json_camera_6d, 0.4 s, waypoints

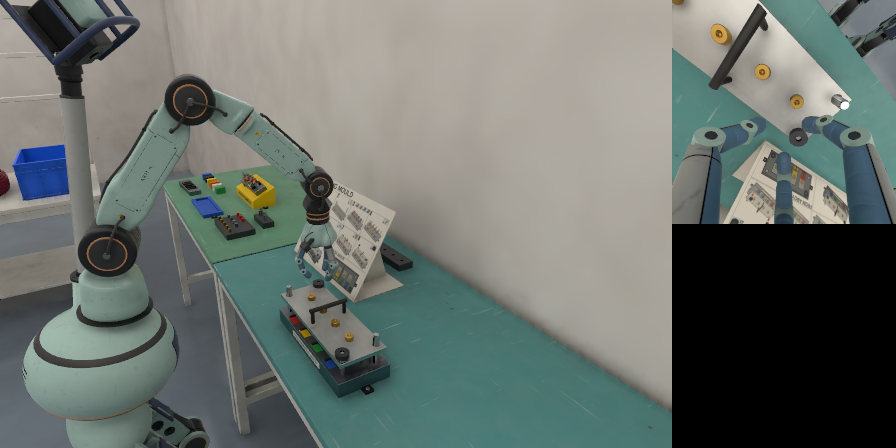R -42 129 1232, 3 92 39, -64 -28 71, 48, tips 0 -32 147, 28 16 147, -28 16 147. Base. Camera 765, -2 -92 -39
{"arm": {"position": [-0.042, 0.129, 1.232], "rotation": [-0.764, 0.270, -0.586, -0.645, -0.280, 0.711], "gripper": 0.048, "thumb": [0.000, -0.032, 0.147], "index": [0.028, 0.016, 0.147], "middle": [-0.028, 0.016, 0.147]}, "base": [0.000, 0.000, 0.000]}

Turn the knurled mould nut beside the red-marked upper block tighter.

{"arm": {"position": [-0.051, 0.124, 1.268], "rotation": [-0.165, 0.390, -0.906, -0.986, -0.038, 0.163], "gripper": 0.048, "thumb": [0.000, -0.032, 0.147], "index": [0.028, 0.016, 0.147], "middle": [-0.028, 0.016, 0.147]}, "base": [0.000, 0.000, 0.000]}
